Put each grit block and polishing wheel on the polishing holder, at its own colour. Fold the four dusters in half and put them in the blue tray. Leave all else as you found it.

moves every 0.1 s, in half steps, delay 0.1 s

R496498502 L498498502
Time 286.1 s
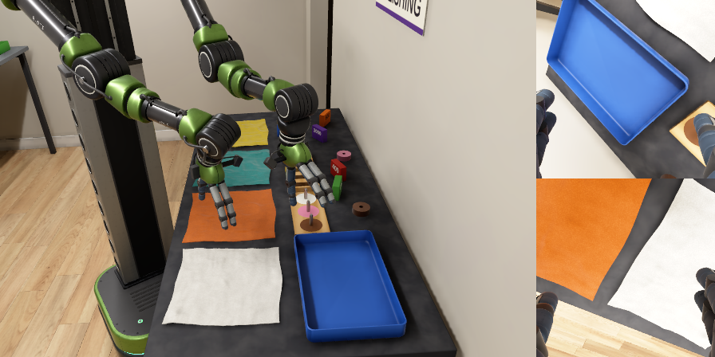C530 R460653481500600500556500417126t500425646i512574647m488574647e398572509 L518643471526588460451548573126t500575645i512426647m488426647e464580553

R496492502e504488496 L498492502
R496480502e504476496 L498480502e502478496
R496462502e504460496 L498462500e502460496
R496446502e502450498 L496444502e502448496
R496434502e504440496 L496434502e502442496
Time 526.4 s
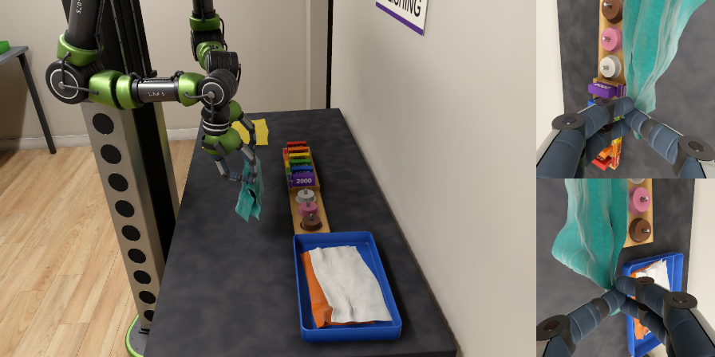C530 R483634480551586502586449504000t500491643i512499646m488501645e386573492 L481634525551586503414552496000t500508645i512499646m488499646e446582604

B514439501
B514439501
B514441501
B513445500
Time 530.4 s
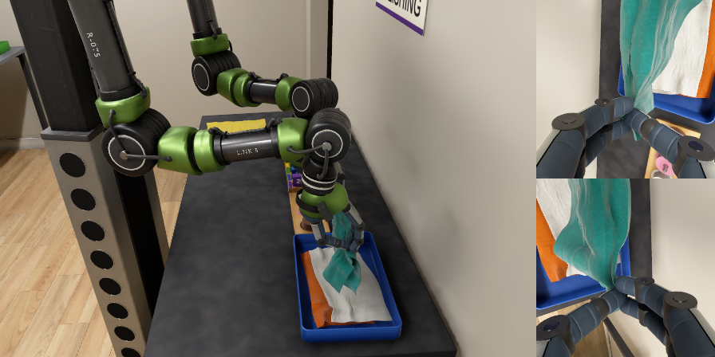C530 R538634420548587503587452504000t500491643i512499646m488501645e443582434 L536634466549587503413549496000t500508645i512499646m488499646e466580528

R560514500500500504500 L560514502500500504500
R546514501 L546514503
R532510502 L534512504498500502500
R518506503
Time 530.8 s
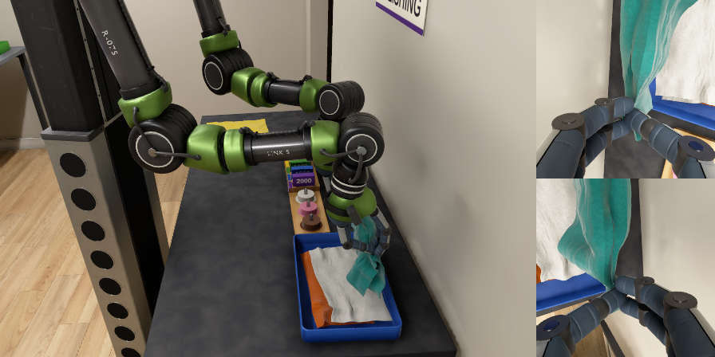C530 R548637420546589503588453504000t500491643i512499646m488501645e453580432 L546637466547588503412547496000t500508644i512499646m488499646e472578524

L506502502
L500500502
hold
hold
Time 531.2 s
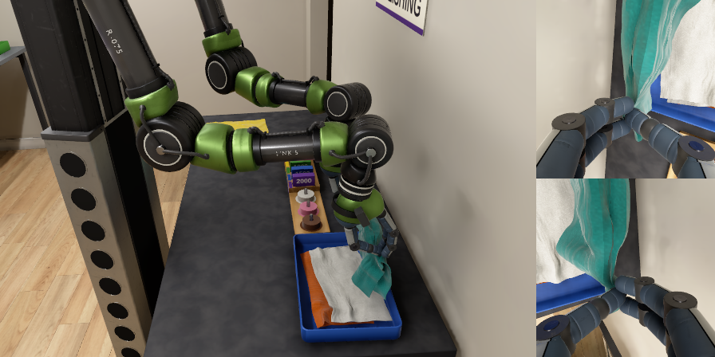C530 R550638420546589503588454504000t500491643i512499646m488501645e454580432 L548638466546589502412546495000t500508644i512499646m488499646e473578524

hold
hold
hold
L496498504
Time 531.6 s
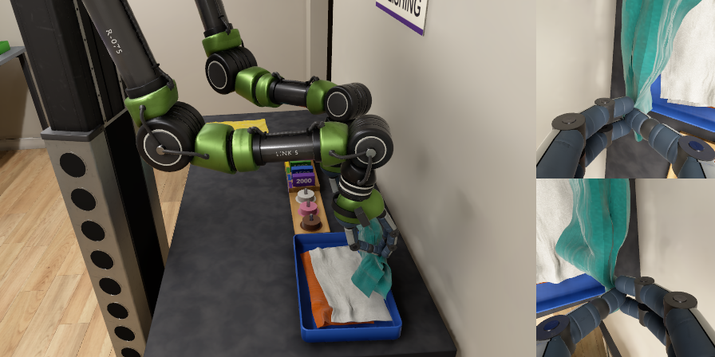C530 R550638420546589503588453504000t500491643i512499646m488501645e454580432 L548638466546589502412546495000t500508644i512499646m488499646e473578524

hold
hold
hold
hold
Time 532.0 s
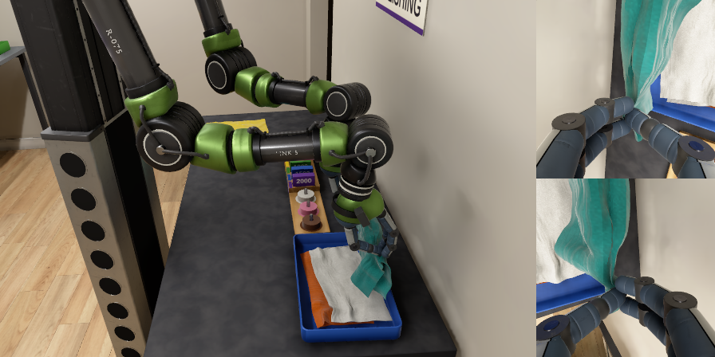C530 R550638420547588503588453504000t500491643i512499646m488501645e454580432 L548638466546589502412546495000t500508644i512499646m488499646e473578524

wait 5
R498500500 L498500502
R498508500498500502500 L498506502
R498516498 L498516502502500502500
R498528498498500504500 L498528500502500504500
R498538498500500504500 L500538500
R498544498500500506500 L500544500500500504500
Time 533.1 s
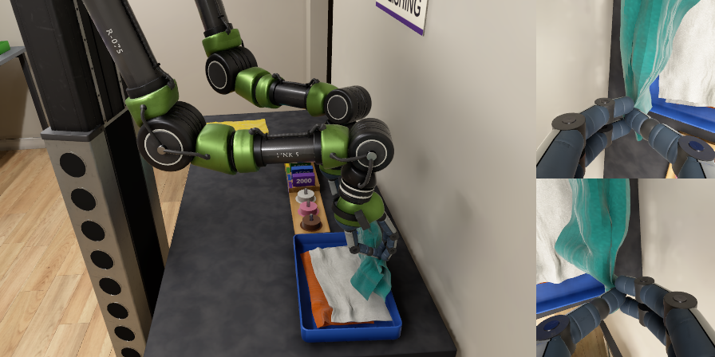C530 R550641420545589502589455505000t500491643i512499646m488501645e455579432 L547641466545589503411545496000t500508644i512499646m488499646e474578523

R496544498500500506500 L498544500500502506500
R494544500500500506500 L496544502500502506500
R490544499500500506500 L492544501500500506500
R486544499500500506500 L486544503500500506500
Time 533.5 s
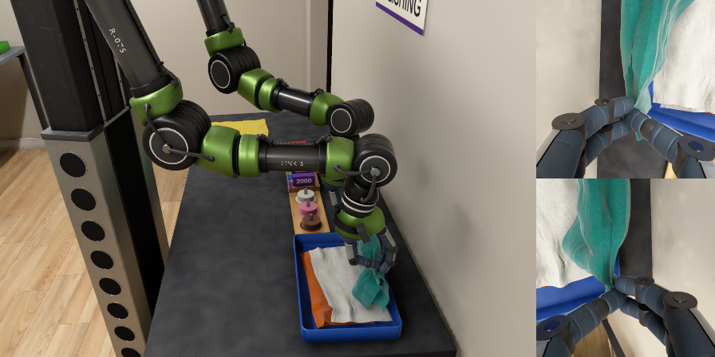C530 R550649419542591502591458505000t500491643i512499646m488501645e457579432 L547649466542591502409542496000t500508644i512499646m488499646e476577522

R480542499500500506500 L480542501
R474538500 L476540500500500504500
R470536500498500504500 L472538500500500504500
R468534500 L468536502500500504500
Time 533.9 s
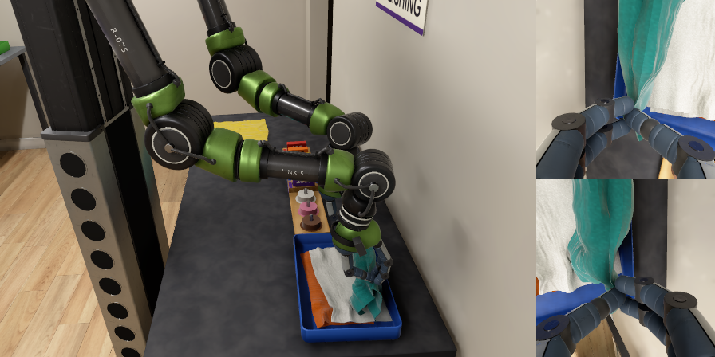C530 R547656419539592502592461505000t500491643i512499646m488501645e457579432 L544656466540592502408540496000t500508644i512499646m488499646e476577521

R468534500500500504500 L466534502500500504500
R464532499 L464534501
R462532497500500504500 L464532501500500504500
R462530497 L462530499
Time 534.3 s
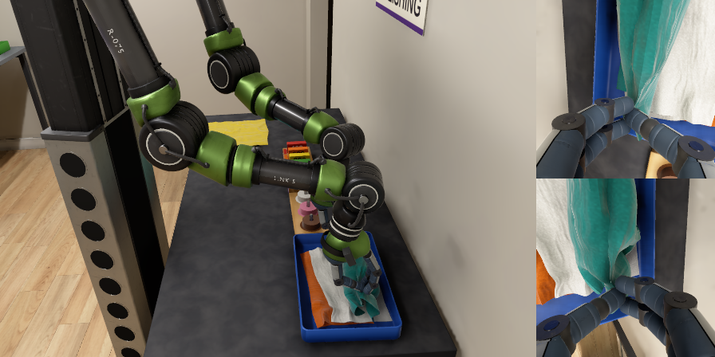C530 R541662419537593502593463504000t500491643i512499646m488501645e454580432 L539662465538593502408538496000t500508644i512499646m488499646e474577522

R462528497 L460528501
R460526499500500502500 L460526501500500502500
R458524499 L458526501500500502500
R460524499500500504500 L458526501500500504500
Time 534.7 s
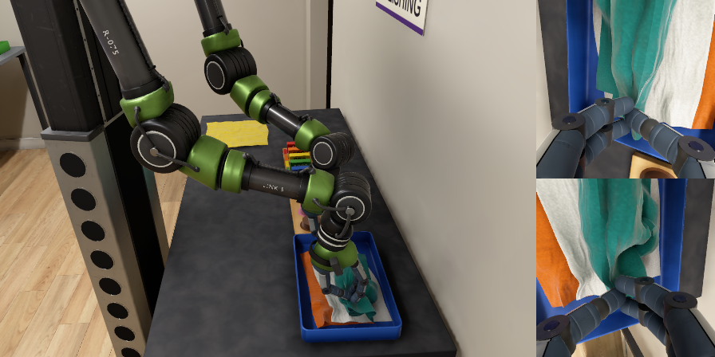C530 R535667418536593502593464504000t500491643i512499646m488501645e450581432 L533667465536593502407536496000t500508644i512499646m488499646e472578523

R460524499 L458526501
R464522499 L462524499
R466518498498500502500 L466520500500500502500
R472514498 L472514500
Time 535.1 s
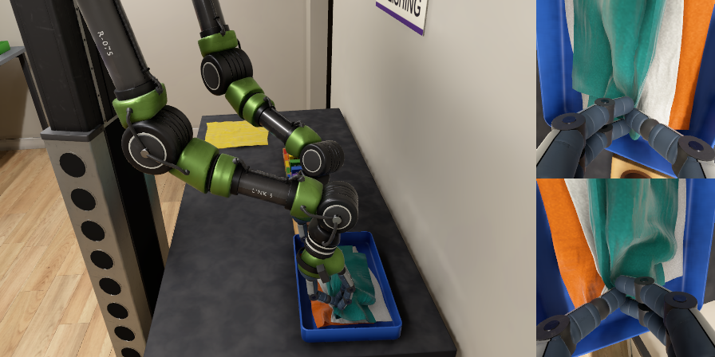C530 R529671418534594502594466504000t500491643i512499646m488501645e446582433 L527671465535594502406535496000t500508644i512499646m488499646e470579523

R480510499 L478510500
hold
hold
hold
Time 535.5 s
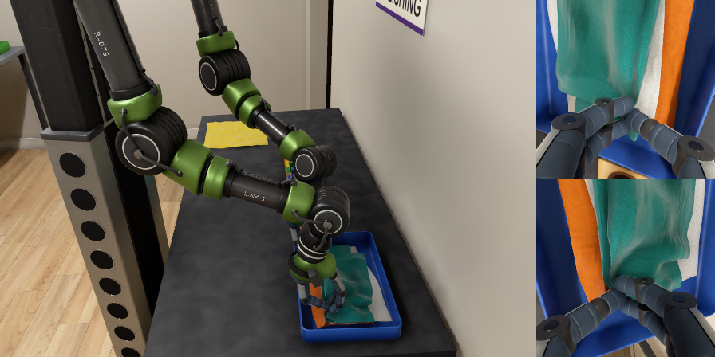C530 R526673418534594501594466504000t500491643i512499646m488501645e445582433 L523673465534594502406534495000t500508644i512499646m488499646e469579524

L498500504
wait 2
Rt500520489i500484490m500484491 Lt500476486i500518489m500518490
Rt500507496i500499497m500499497 Lt500491494i500503496m500502496
Rt500491501i500514500m500516501 L498498502t500509500i500486500m500485500
Rt500485502i500521501m500519501 Lt500516501i500483500m500485500
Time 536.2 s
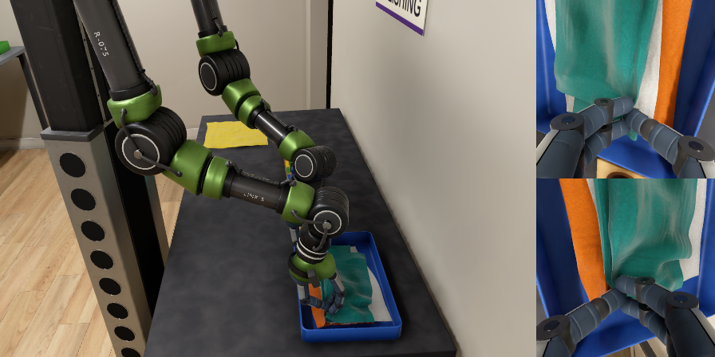C530 R526673418534594501594466504000t500491643i512503645m488504645e445582433 L523673465534594502406534495000t500508643i512496645m488495645e469579524

Rt500482503i500523501m500523501 Lt500519502i500478501m500478501
R498498502t500489502i500516501m500514501 Lt500512502i500486501m500486502
Rt500496501i500507501m500506501 Lt500504501m500492501
Ri500501500 Li500498500
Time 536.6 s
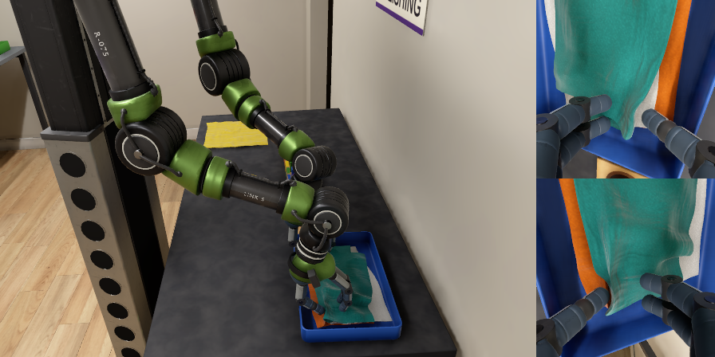C530 R526673418534594501594466505031t500475646i512524647m488524647e444582433 L523673465534594502406534496031t500524646i512477647m488477647e469579524

R498498502m500499500
hold
R498496502
L498496502
R498494502 L498494502
R498492502 L498492502
R498488502 L498488502
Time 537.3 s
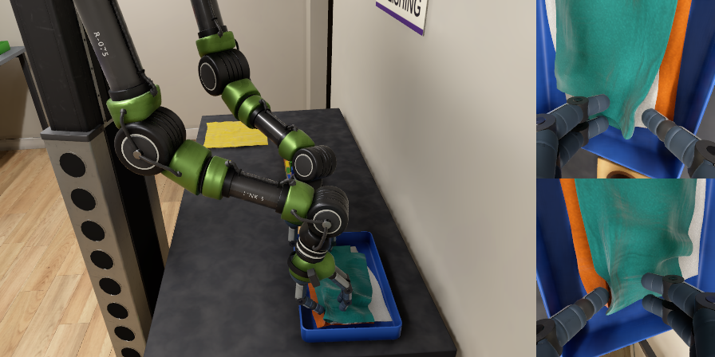C530 R525672418534594501594466505030t500476646i512523646m488523647e444582433 L523672465534594502406534496030t500524646i512477646m488477647e468579524

R498484500500500498500 L498484502500500498500
R500478500500500496500 L500478502500500496500
R500472500500500494500 L500472500500500494500
R500470502500500494500 L500470502500500494500
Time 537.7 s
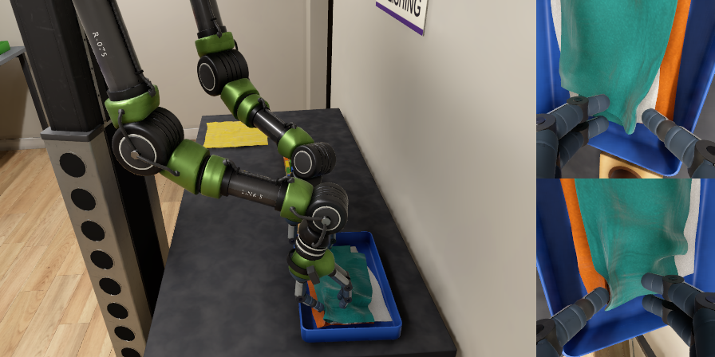C530 R525670418535594501594465505030t500476646i512523646m488523647e442582433 L523670465535593502407536496030t500524646i512477646m488477647e467580526

R500470502500500494500 L500472502500500494500
R502474502500500494500 L502474502500500494500
R504478502500500494500 L504478500500500494500
R502484500500500494500 L504484500500500494500
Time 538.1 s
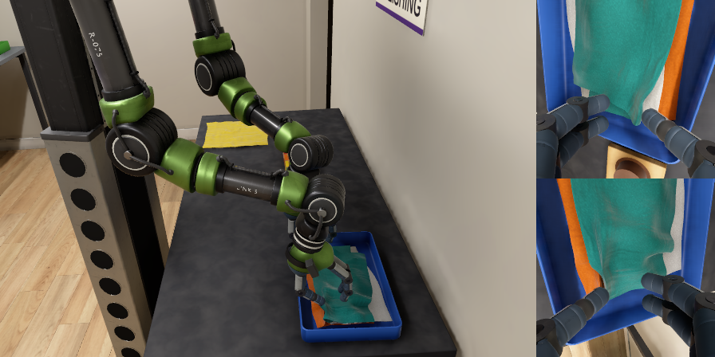C530 R526665418538592501592462504030t500476646i512523646m488523647e439583434 L524665465539592502408539496030t500524646i512477646m488477647e465580527

hold
hold
R500498502 L498498502
hold
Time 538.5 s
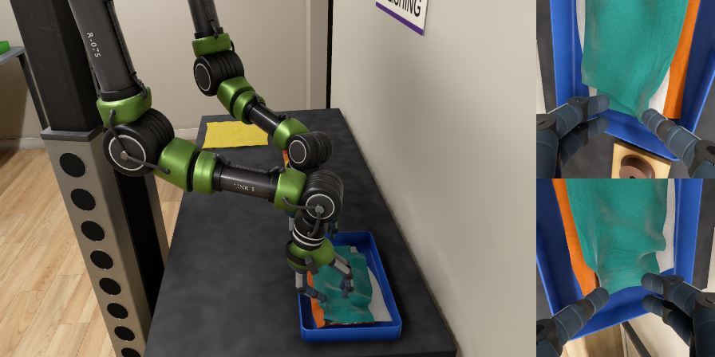C530 R526664418540592502591460504030t500476646i512523646m488523647e438583434 L524664465541591503409541496030t500524646i512477646m488477647e465581528

hold
hold
R498498502 L510500501t500504500i500496500m500496500
L526500502498500498500t500512500i500488500m500488500
L546500501498500496500t500520500i500481500m500481500
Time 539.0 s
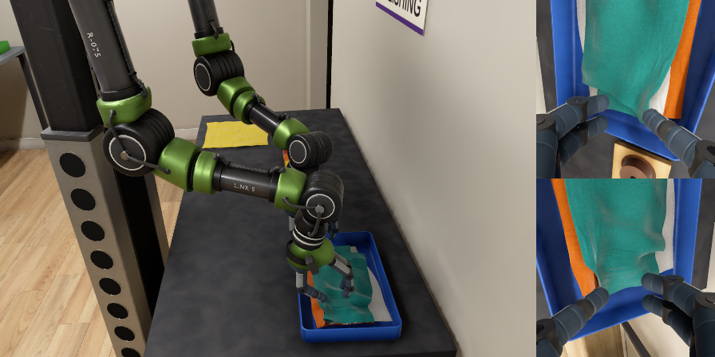C530 R526664418540592502591460504030t500476646i512523646m488523647e438583434 L526664465541591502409541496037t500528646i512473647m488473647e465580527

L558500502
L566500501500500494500
L568502501
L570502501500500494500
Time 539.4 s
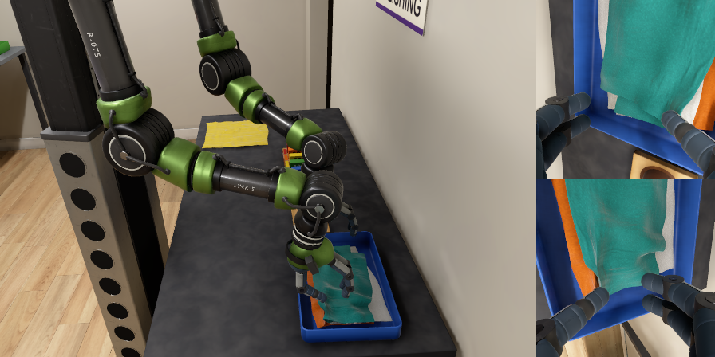C530 R526664418540592502591460504030t500476646i512523646m488523647e438583434 L536664465543590502410543496069t500544646i512458646m488458647e471578523

L570500501
L570502503498500494500
L570506503
L568512503500500496500
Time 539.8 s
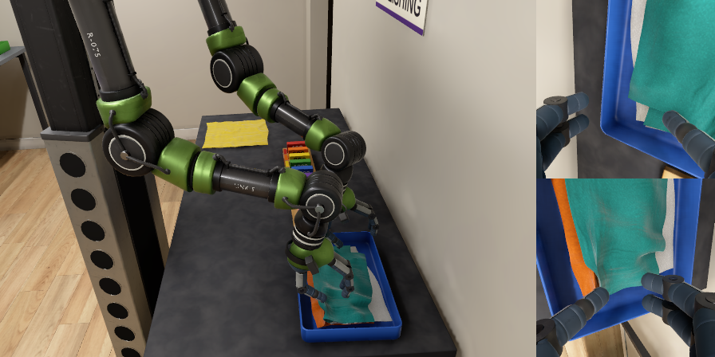C530 R526664418540592502591460504030t500476646i512523646m488523647e438583434 L548665465545589502411545496070t500544646i512458646m488458647e479575519

L566516503500500496500
L556522502
L544526503
L526526502
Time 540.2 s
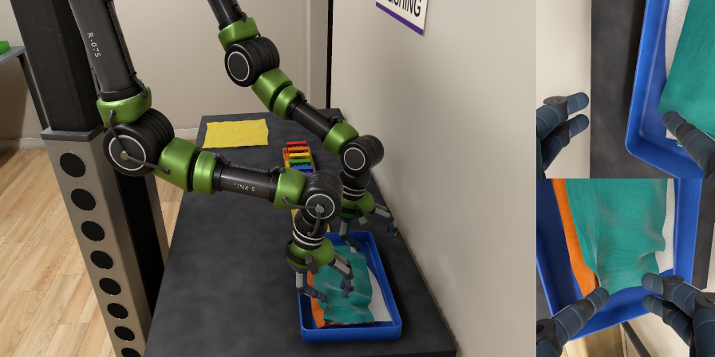C530 R526664418540592502591460504030t500476646i512523646m488523647e438583434 L559669465547588502412547496070t500544646i512458646m488458647e490569512

L512524503
L502516502
hold
L498500502
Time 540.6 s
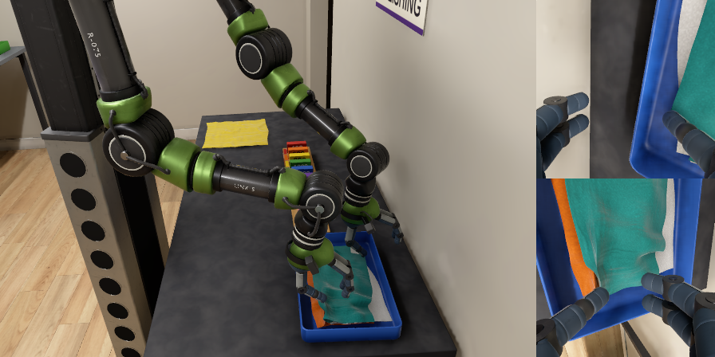C530 R526664418540592502591460504030t500476646i512523646m488523647e438583434 L561672465547588502412547496070t500544646i512458646m488458647e495564509

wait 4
L492500501
L488502501
L488504501
L492504501
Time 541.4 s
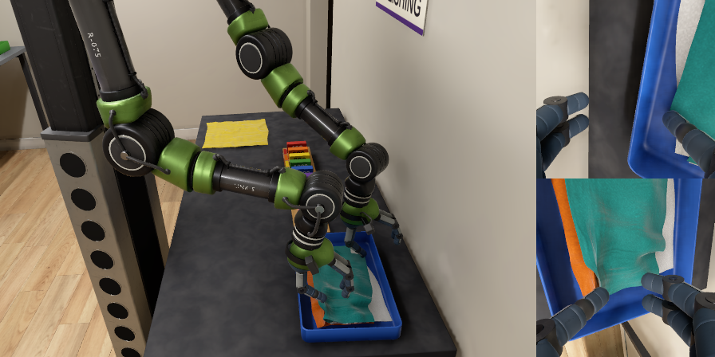C530 R526664418540592502591460504030t500476646i512523646m488523647e438583434 L560673465547588502412547496070t500544646i512458646m488458647e494565509

L496504502
hold
L498502502
hold
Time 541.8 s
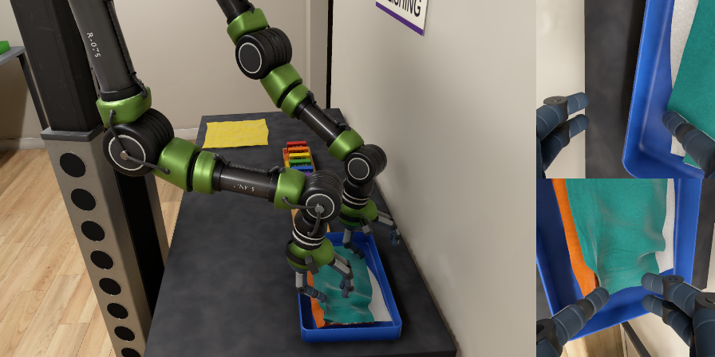C530 R526664418540592502591460504030t500476646i512523646m488523647e438583434 L559673465547588502412547496069t500544646i512458646m488458647e495564509

L498500506
L497500510t500501500
L497500514
L495500516
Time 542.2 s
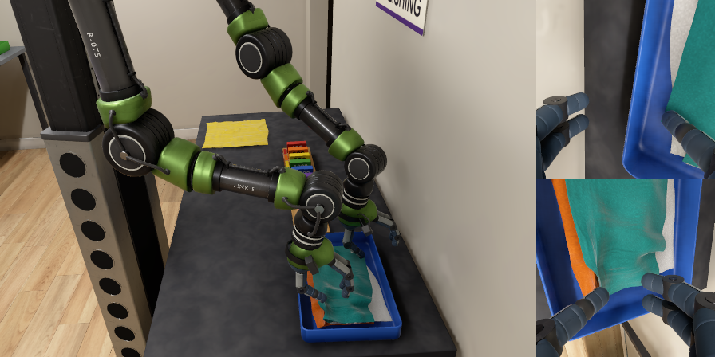C530 R526664418540592502591460504030t500476646i512523646m488523647e438583434 L559673465547588502412547496069t500543646i512458646m488458647e494565509

L495498518
L495500518t500502499
L493500520
L491500519
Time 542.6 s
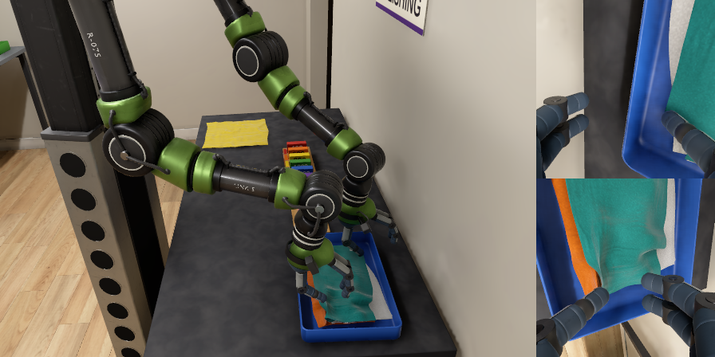C530 R526664418540592502591460504030t500476646i512523646m488523647e438583434 L559673468547588502412547496069t500543645i512458646m488458647e491568512

L491500519t500502500
L489500517
L489500517t500502501
L489500515
